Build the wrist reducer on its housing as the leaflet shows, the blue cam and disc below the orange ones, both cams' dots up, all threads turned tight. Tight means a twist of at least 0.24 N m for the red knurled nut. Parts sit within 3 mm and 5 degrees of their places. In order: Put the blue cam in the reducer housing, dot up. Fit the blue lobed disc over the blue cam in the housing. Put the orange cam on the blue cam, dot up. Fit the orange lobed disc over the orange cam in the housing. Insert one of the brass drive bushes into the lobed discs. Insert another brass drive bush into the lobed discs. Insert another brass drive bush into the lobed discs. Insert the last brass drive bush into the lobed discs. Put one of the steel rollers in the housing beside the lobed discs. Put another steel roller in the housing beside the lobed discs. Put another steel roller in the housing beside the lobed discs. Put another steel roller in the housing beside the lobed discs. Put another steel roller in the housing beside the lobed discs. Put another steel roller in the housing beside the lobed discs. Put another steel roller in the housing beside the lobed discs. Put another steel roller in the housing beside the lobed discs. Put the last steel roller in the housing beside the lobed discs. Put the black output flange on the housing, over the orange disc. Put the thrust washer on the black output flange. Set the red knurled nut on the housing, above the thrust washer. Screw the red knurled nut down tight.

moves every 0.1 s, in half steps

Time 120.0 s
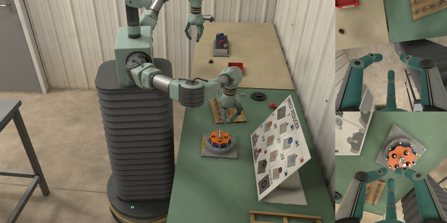C535 R567733564500600500401500516022t500481647i517509647m484509647e520662512 L537688700500600500524500403045t500531647i527485647m473485647e498629758

R562506621500530500500
R553508624500530500500
R546508626501532498500
R539508626501532498500
R536508629501532498500
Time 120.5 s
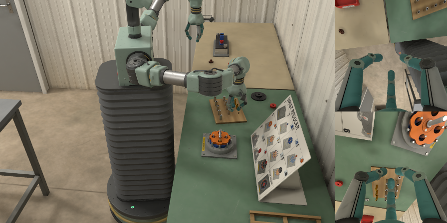C535 R578735587499600500407499536022t500481647i517509647m483509647e539664534 L537688700500600500524500403045t500531647i527485647m473485647e498629758

R534508629501532498500
R534508629501532498500
R533508626501530498500
R533510620500530500500
R527516601501526498500
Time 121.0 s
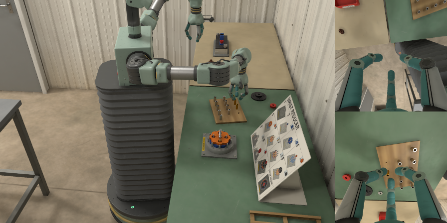C535 R588738618500600500419500559022t500481647i517509647m483509647e550668559 L537688700500600500524500403045t500531647i527485647m473485647e498629758

R519526578501522498500
R513538552501514498500
R508548534
R505554516
R500552506
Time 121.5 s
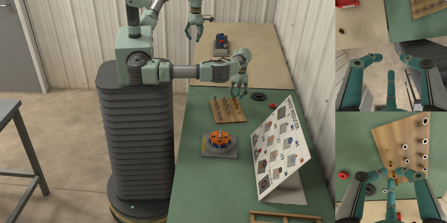C535 R591746631500600499426500567022t500481647i517509647m483509647e552675573 L537688700500600499524499403045t500531647i527485647m473485647e498629758

R499534502
hold
hold
R497498497
hold
